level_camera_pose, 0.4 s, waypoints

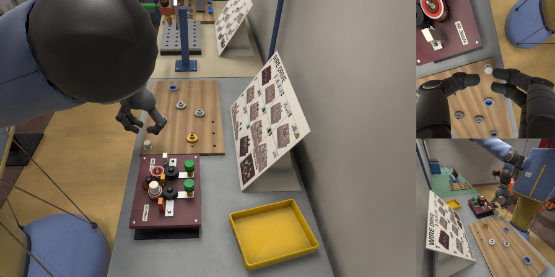R -204 628 662, 0 100 1, -95 0 31, 21, tips 0 -22 158, 15 22 160, -15 22 160. Base. Camera 730, 0 71 71, 100 -1 0
R449657416500600501405500531021t500500500i500500500m500500500 B500500500

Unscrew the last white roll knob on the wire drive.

R453648401499600500447500585024t500499501i500501500m500501500
